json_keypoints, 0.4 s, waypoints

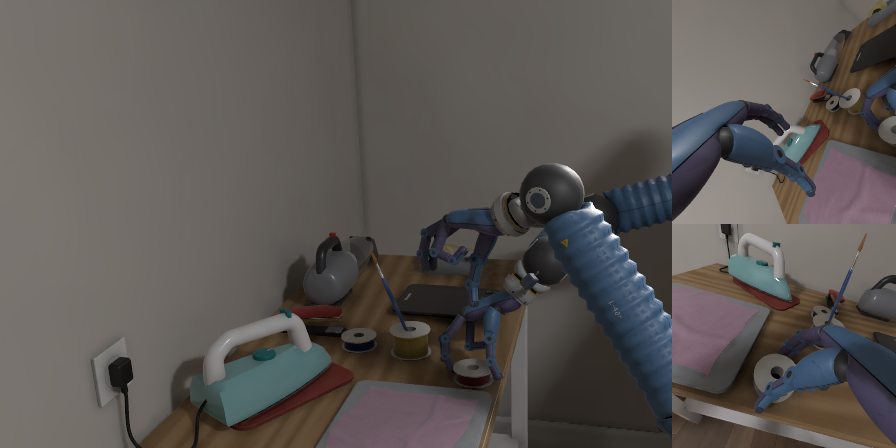R 728 330 23, 9 49 -87, 99 -17 0, 73, tips 15 -1 143, 24 86 142, 6 87 142, -8 32 67. L 738 470 242, 41 -1 -91, -78 51 -36, 86, tips 15 9 141, 24 -92 142, 7 -92 142, -9 -31 70. Camera 507 1638 684, 32 -91 -27, -95 -32 -7
{"right": {"points": [717.6, 270.6, 126.6, 682.1, 337.7, 22.8, 773.5, 321.9, 22.7], "thumb": [15.4, -1.5, 142.9], "index": [23.5, 85.9, 142.5], "middle": [5.8, 86.5, 141.9], "ring": [-8.3, 31.9, 66.8]}, "left": {"points": [689.5, 472.1, 352.0, 697.0, 497.7, 223.5, 779.8, 443.0, 261.4], "thumb": [14.9, 9.3, 141.5], "index": [24.2, -92.1, 142.2], "middle": [6.8, -91.7, 142.3], "ring": [-8.5, -31.4, 70.4]}}

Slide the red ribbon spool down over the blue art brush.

{"right": {"points": [720.1, 268.9, 147.4, 692.1, 334.7, 43.6, 768.7, 321.5, 43.6], "thumb": [15.4, 9.1, 144.7], "index": [23.6, 78.9, 141.5], "middle": [5.8, 79.0, 140.9], "ring": [-8.8, 33.6, 61.2]}, "left": {"points": [689.7, 472.1, 351.8, 697.1, 497.7, 223.3, 780.1, 443.0, 261.3], "thumb": [15.0, 8.6, 141.3], "index": [24.2, -91.5, 142.2], "middle": [6.8, -91.3, 142.3]}}
